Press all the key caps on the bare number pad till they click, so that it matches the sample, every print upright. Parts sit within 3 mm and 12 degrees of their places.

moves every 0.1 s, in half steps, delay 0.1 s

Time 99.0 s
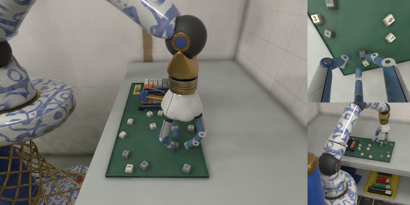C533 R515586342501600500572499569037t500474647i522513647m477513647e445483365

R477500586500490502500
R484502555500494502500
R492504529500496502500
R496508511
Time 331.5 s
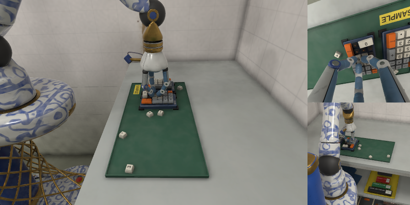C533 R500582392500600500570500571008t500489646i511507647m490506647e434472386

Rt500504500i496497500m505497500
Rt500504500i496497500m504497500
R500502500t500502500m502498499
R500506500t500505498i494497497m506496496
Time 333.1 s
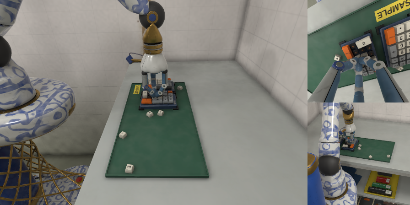C533 R500583392501600500579499561000t500494647i507504647m495504647e434472387

hold
R500506500t500504497i493496495m507495495
R500498498t500493499i503502498m496501498
R498492492t500486500i510506500m488506500
R496488484500502500500t500486501i511506501m488506501
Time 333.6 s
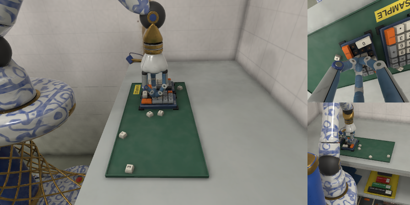C533 R500583392500600500579500561002t500491646i508505645m493504645e434472386

R491492463500504500500t500491501
R487498437500508500500
R482498410500512500500m498501500
R478500392500512500500
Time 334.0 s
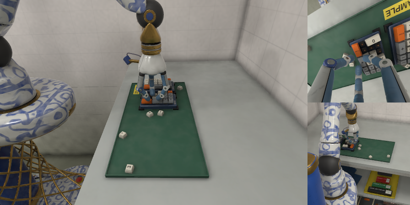C533 R498581381500600500582500558025t500479647i518510647m482510647e432470381

R476500382500514502500
R475498380500516502500
R475500378498514500500e497500462
R476500380498514500500
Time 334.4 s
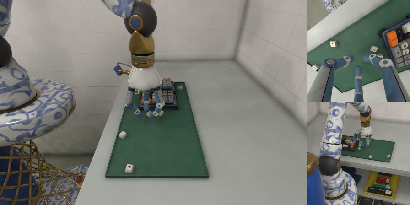C533 R493581355500600501588500548026t500479647i518510647m482510647e431469371

R476500384500514500500
R477500388500514500500
R482502406498512500500
R485508430498510500500
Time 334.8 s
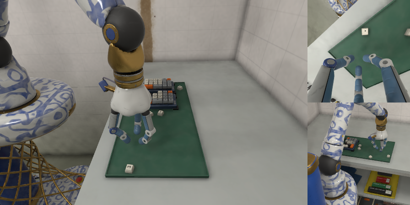C533 R488581330500600501592500539026t500479647i518510647m482510647e431471361

R492518457
R494524477
R498522492
R500514498
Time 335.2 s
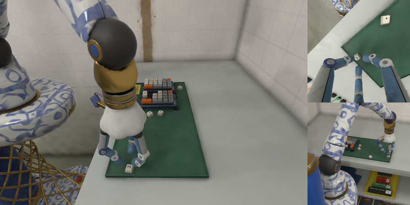C533 R486586321500600500593500536026t500479647i518510647m482510647e433474357

R500508500
hold
hold
hold
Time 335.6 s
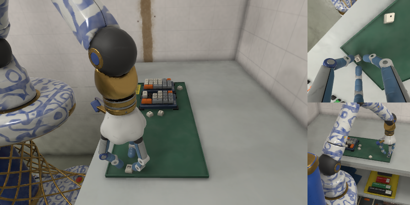C533 R486587321500600500593500536026t500479647i518510647m482510647e433474357

R500508500
R500518500500502500500
R500518500
R500510500
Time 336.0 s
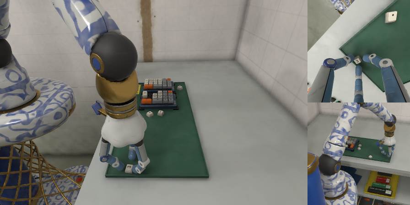C533 R486590321500600500594500535026t500479647i518510647m482510647e435475357

R498506500
hold
R500500500
hold
Rt500503500i497498500m503499500
Rt500505500i495497500m505498500
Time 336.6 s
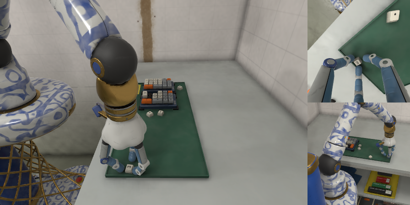C533 R486591321500600500594500535026t500479647i518510647m482510647e435475357

Rt500505500
Rt500505500i495497500m505497500
Rt500505500i495497500m505497500
Rt500500499i495497500m500499500
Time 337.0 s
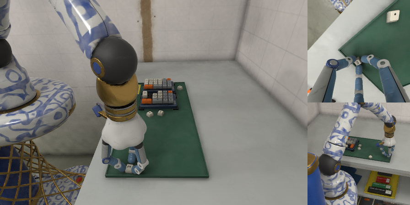C533 R486591321500600500594500535015t500484647i513507647m486509647e435475357

Rt500499499i494497499
Ri494497499
Rt500502499i498499498m504497498
Rt500505498i496498497m507496497
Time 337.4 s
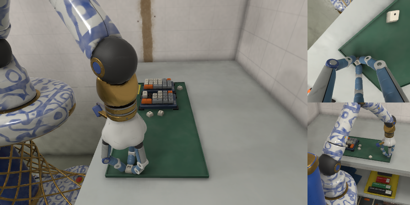C533 R486591321500600500594500535013t500483647i508504647m485508647e435475357

hold
Rt500504499
hold
hold
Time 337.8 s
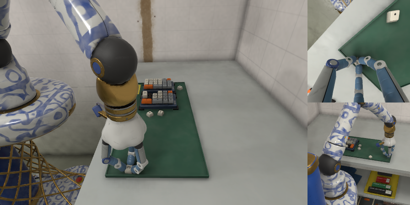C533 R486591321500600500594500535010t500485646i507504646m487508647e435475357

hold
hold
R500496500
R500490500
R500480500
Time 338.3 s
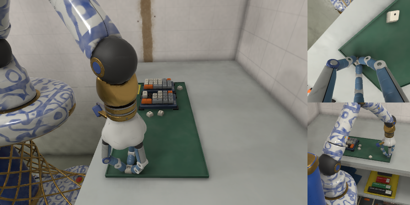C533 R486590321500600500594500535010t500485647i507504646m487508647e435475357

R500472502
R500470502500502500500
R501470506500506500500
R502476516500520500500
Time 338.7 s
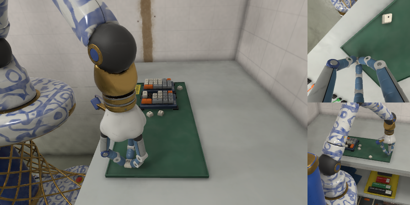C533 R486584321500600500594500534010t500485647i507504646m487508647e432472359

R503484528500536500500
R507494546500554500500
R510498557500570500500
R509498564500580500500
